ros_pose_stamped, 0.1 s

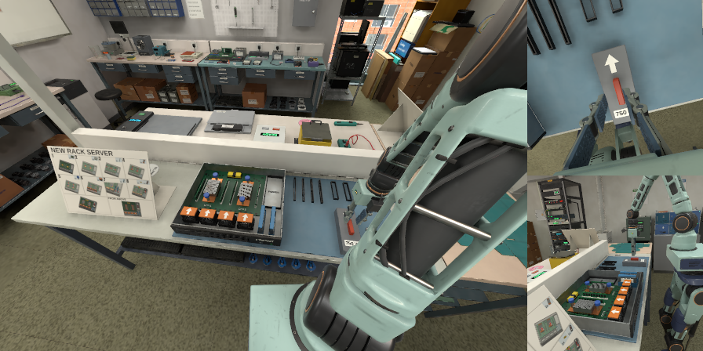R 319 -204 116, 0 1 -100, -16 -99 -1, 33. Base. Head -1 47. Camera -1 133 698, 68 -1 -73, -2 -100 0
pose: {position: {x: 0.3191, y: -0.2037, z: 0.1159}, orientation: {x: -0.997, y: 0.081, z: -0.001, w: 0.003}}
gripper: {position: 0.0332}
base: {forward: 0.0000, left: 0.0000, turn_left: 0.000}
head: {pan: -0.018, tilt: 0.820}

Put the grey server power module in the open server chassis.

pose: {position: {x: 0.3151, y: -0.2104, z: 0.1091}, orientation: {x: -0.997, y: 0.081, z: 0.000, w: 0.000}}
base: {forward: 0.0001, left: 0.0000, turn_left: 0.000}
